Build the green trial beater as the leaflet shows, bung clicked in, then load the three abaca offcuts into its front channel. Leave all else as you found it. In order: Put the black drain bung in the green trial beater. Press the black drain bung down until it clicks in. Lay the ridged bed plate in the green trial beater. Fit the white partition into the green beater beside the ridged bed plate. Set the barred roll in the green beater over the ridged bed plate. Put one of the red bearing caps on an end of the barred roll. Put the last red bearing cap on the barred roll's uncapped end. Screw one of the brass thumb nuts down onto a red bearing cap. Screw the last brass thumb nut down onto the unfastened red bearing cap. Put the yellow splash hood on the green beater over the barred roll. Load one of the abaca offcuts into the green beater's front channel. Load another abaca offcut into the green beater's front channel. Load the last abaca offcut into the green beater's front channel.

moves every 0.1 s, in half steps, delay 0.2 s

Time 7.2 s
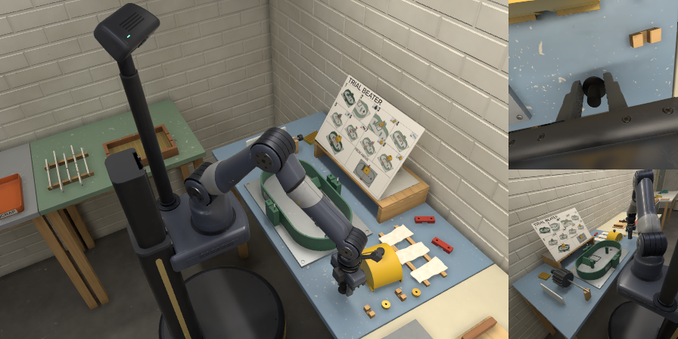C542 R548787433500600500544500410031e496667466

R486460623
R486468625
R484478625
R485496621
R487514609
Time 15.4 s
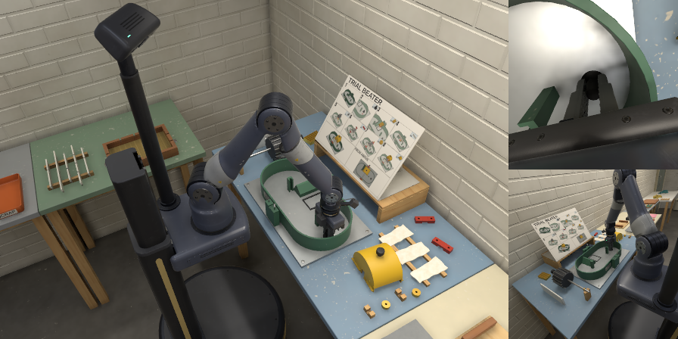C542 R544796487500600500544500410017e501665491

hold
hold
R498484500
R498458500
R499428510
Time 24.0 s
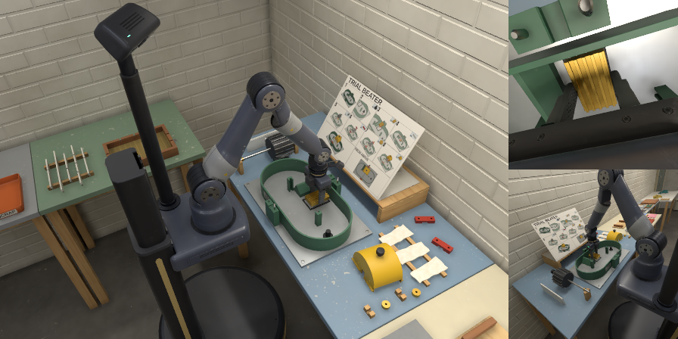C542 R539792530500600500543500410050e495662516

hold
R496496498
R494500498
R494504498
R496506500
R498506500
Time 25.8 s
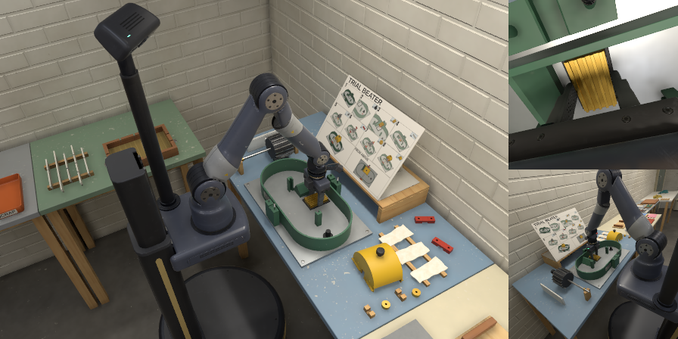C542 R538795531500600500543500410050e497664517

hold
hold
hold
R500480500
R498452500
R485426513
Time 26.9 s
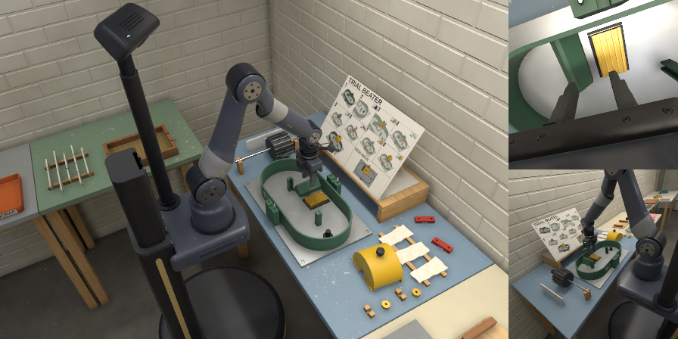C542 R527775542501600500543500410037e478652517

R412498594
R410500596
R412500596
R414502598
R418502603502498502500
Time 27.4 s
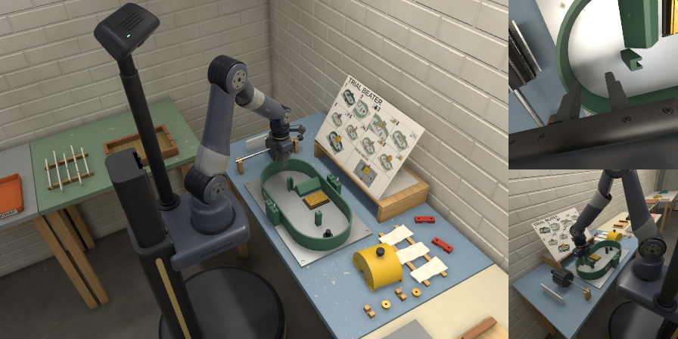C542 R502774568501600500543499410036e467651527

R426502607
R435502612
R447502619
R467504622
R489506621
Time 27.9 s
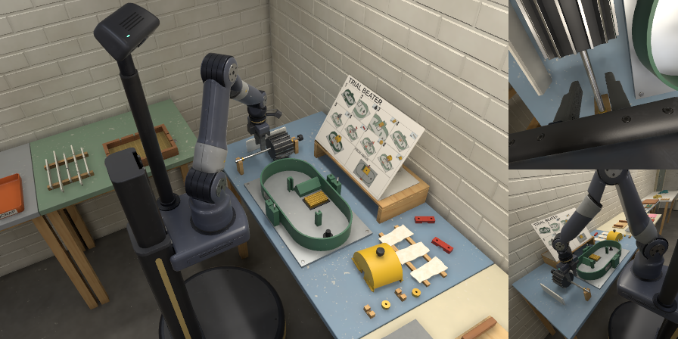C542 R483774598500600500544500410036e460657543

R504512596
R506516564
R506512532
hold
R500500500
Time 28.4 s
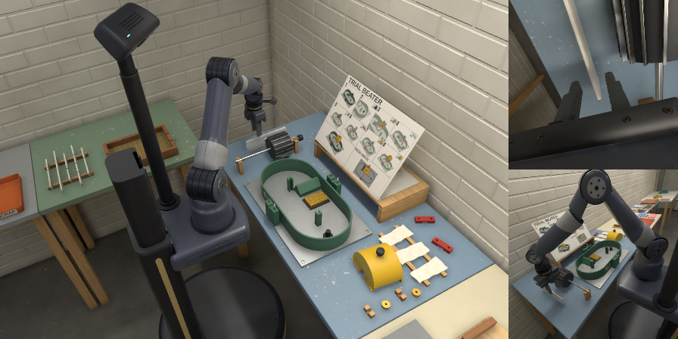C542 R483777621500600500544500410036e461667557

hold
R500500498
R500512496
R500526494
R500538496
R500544498
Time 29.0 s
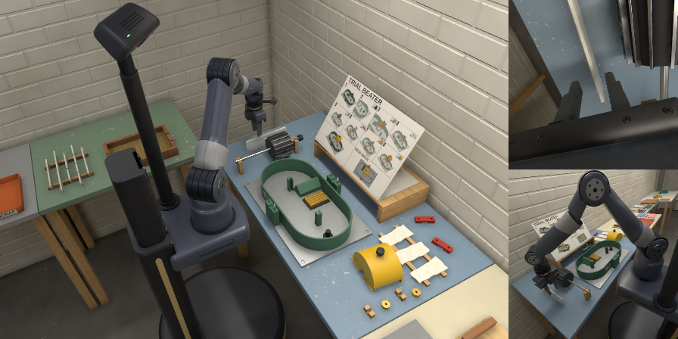C542 R482779621500600500544500410036e462668558

R500540498
R500532496500498500464
R500518496
hold
hold
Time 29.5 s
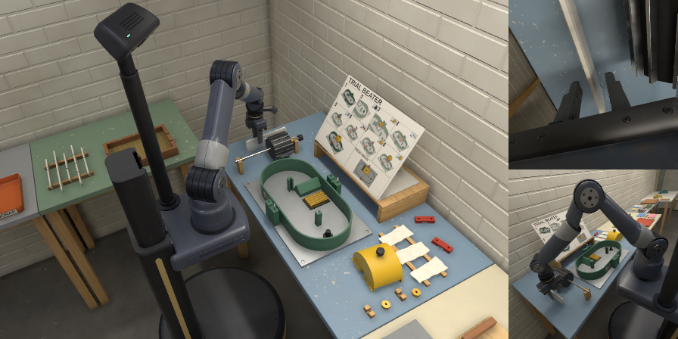C542 R483790620500600500545500411029e463673562

hold
hold
hold
R500484500
R500464500
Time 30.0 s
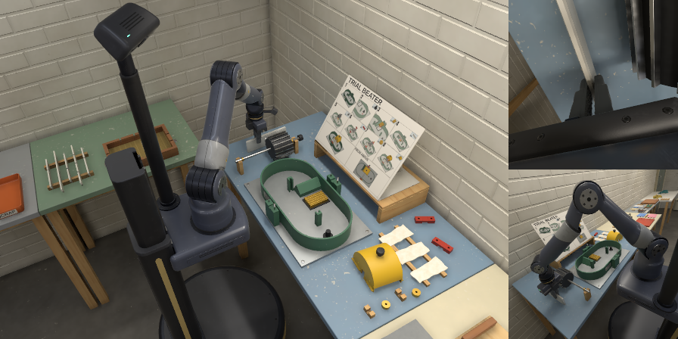C542 R483790620500600500545500411007e463673562

R500442498
R500426498
R500406496
R502386494
R509388477500508500500
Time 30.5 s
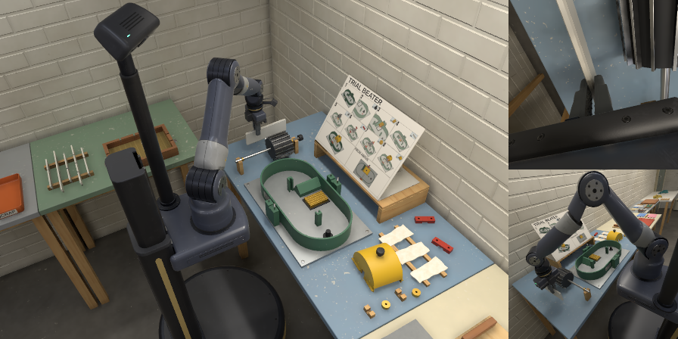C542 R483773620500600500545500411007e461665555

R519402455500518500500
R532436428500534500500
R538466409500552500500
R546486395500560500500
R549498389500558498500
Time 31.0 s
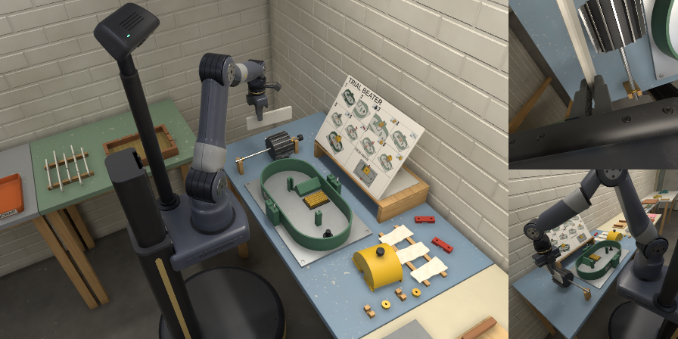C542 R489752606500600501521501402007e459654537

R551506383500560498500
R549510385500558500500
R549514385498558500500
R551518385498560500500
R551522385500562498500
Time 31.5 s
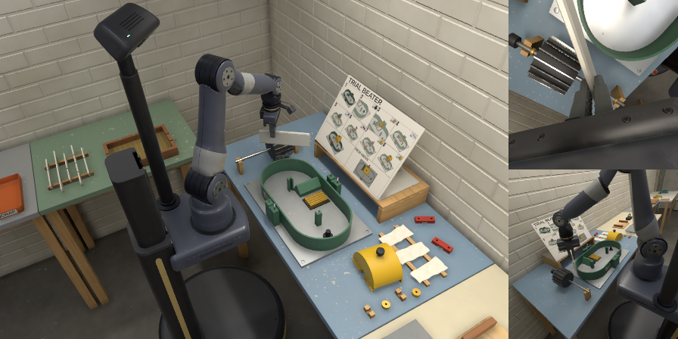C542 R503754575500600501465501406007e460647520

R549526387500560498500
R545528393498560498500
R544530399498560500500
R537528418498550500500
R528524438498538498500
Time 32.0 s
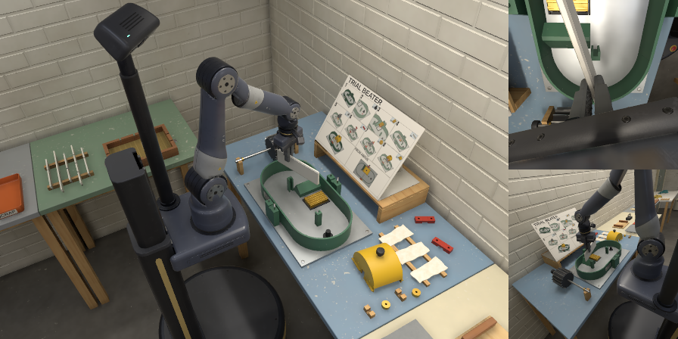C542 R516761546500600501420500441007e463646511

R519524457498522498500
R514526469
R509520481500500500500
hold
hold
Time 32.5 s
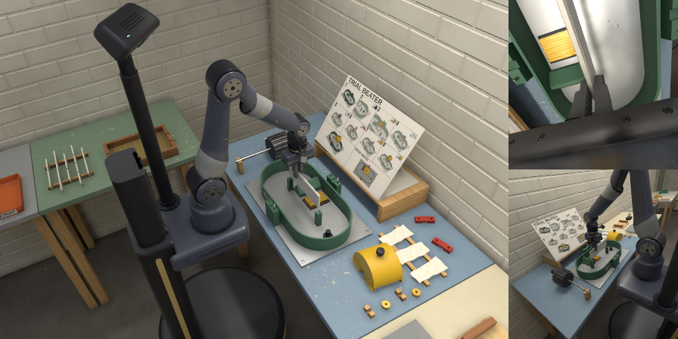C542 R521768535500600500410500457007e469648510

R498498498
R498502498
R498506498500502500500
R496508498
R496510498
R498510498
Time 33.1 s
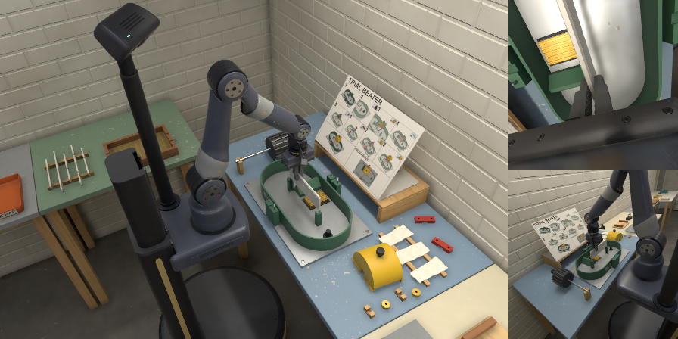C542 R521769534500600500410500457007e470648510

R500510500
R500508500
R498508498
R498508498
R500508498
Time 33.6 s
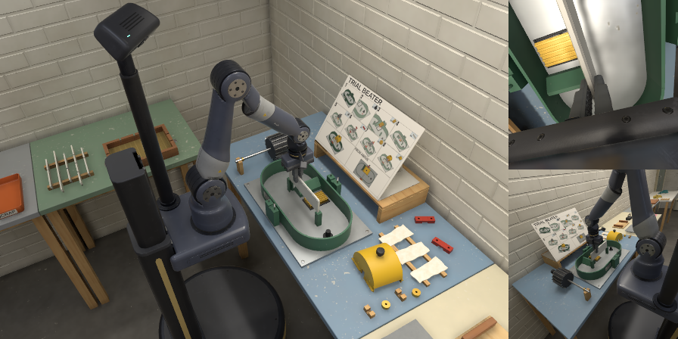C542 R520772534500600500410500457007e472649511

hold
hold
hold
R498512500
R498526500
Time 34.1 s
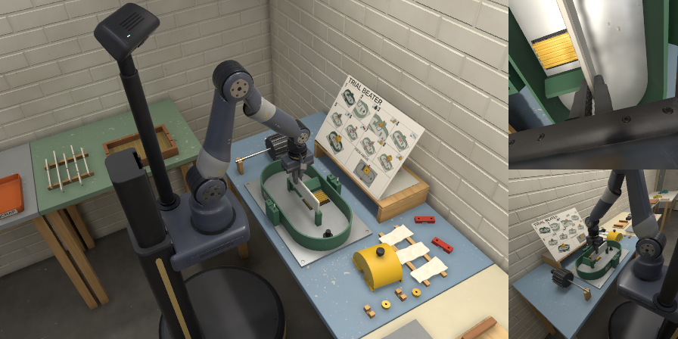C542 R520774534500600500410500457007e473649512

R500532498
R500532498
R500532498
R498532498
R498528498500502500500
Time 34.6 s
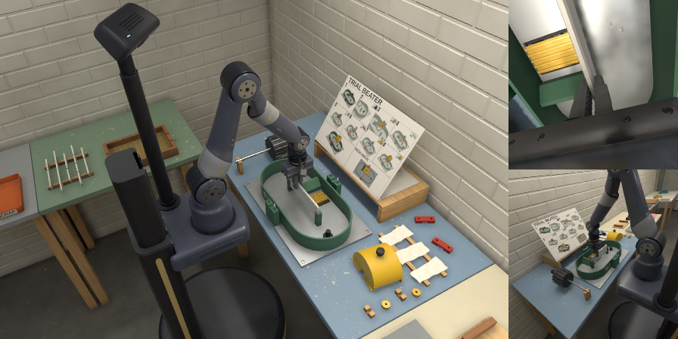C542 R520782534500600500410500457007e479652515

R498524498
R498514498
R498504498
hold
hold
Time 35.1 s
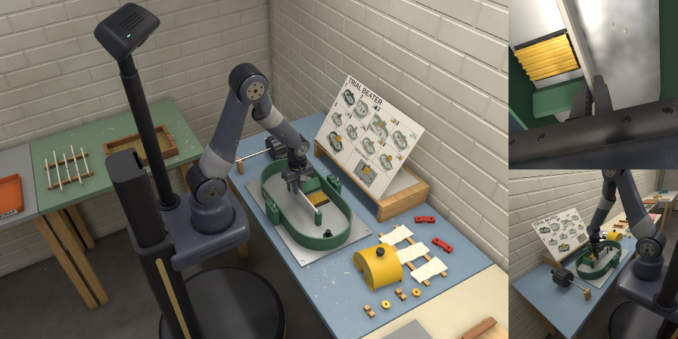C542 R521787534500600500409500458007e483655517

R500498498500500500500
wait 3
R500500500500500500514
hold
hold
R498498498
R498488498
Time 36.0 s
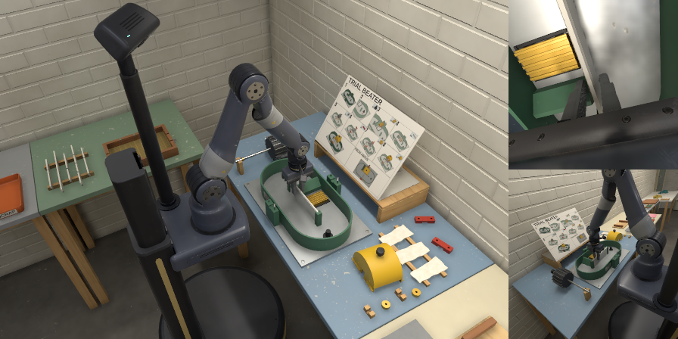C542 R521787534500600500409500458021e483655517

R498466498
R497448516
R489444555
R482450591498500500540
R477462612498500500540
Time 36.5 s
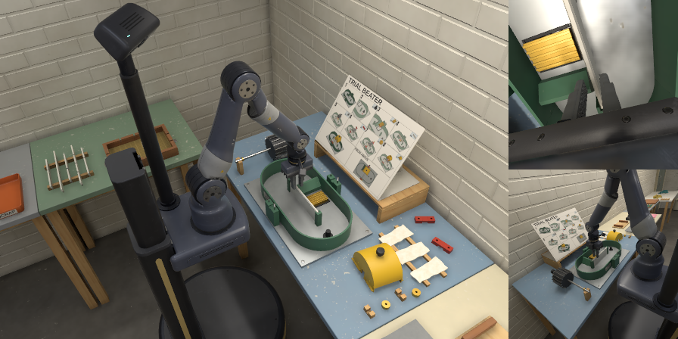C542 R519778540500600500409501458021e476651516

R475472618500500502540
R475474620502500502540
R475474622502500500540
R476474624502502500540
R475476620500502500540
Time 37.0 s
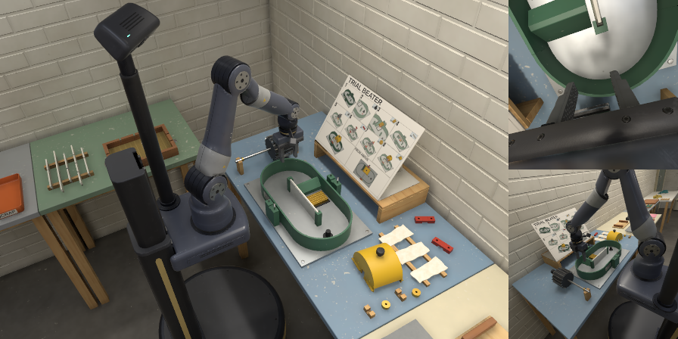C542 R512769572500600499409500458058e470653528

R477478616500500500540
R480482601502500502534
R484494573502500502500
R490502541
R497502516
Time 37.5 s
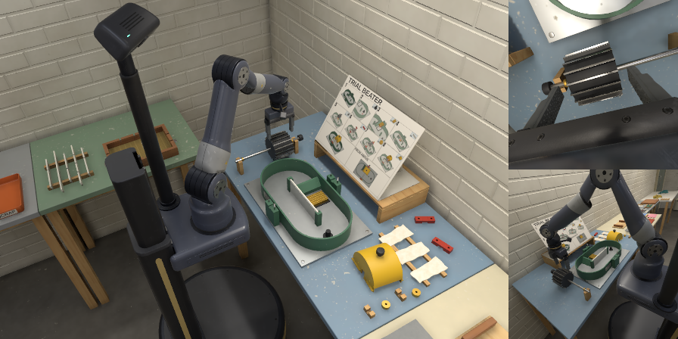C542 R507764601499600499409499458103e470659542

R500500502
hold
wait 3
R502498496
hold
R500498496
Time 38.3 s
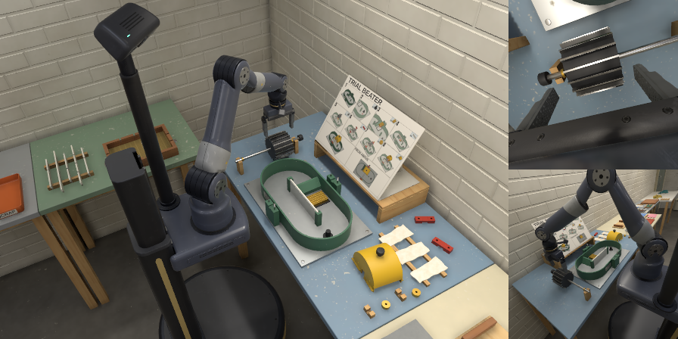C542 R506765603499600499409499458110e470660543

hold
hold
R498518496502498498500
R496540494502496498500
R498552496
R500552498
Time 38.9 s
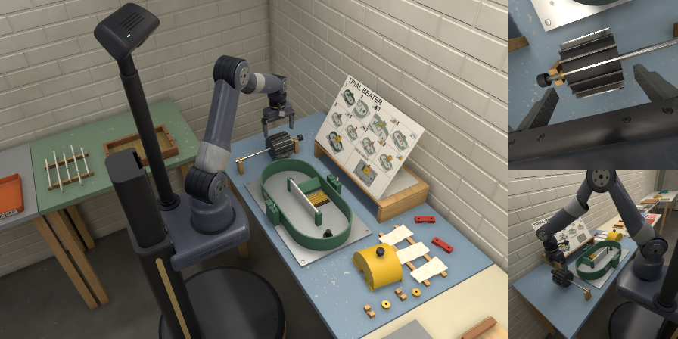C542 R506769603500600500410500457110e470661544

R500546498
R500536496
R500520496
hold
hold
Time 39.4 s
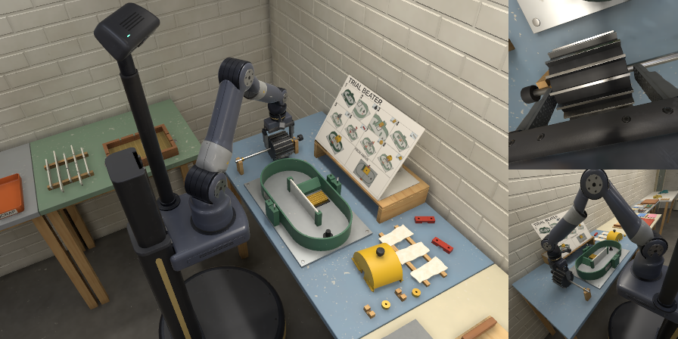C542 R506780602500600500410500457110e473665549

R498498498500500500460
R500498498500500500460
R500498498500500500460
R500498498500500500460
R500498498500500500460
R500498498500500500490
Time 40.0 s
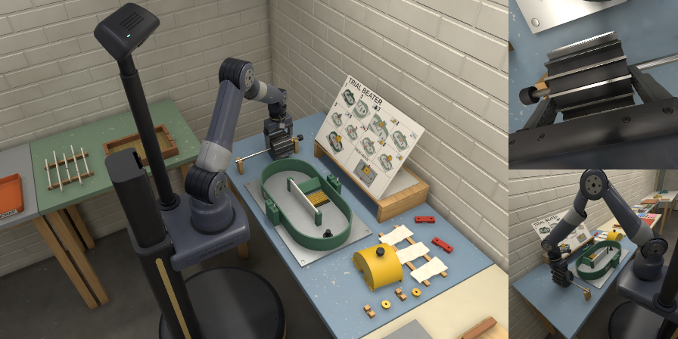C542 R506780603500600500410500457087e473665549

R500494498500500500490
R500476498500500500490
R500454496
R505428486
R512412471
R523424444
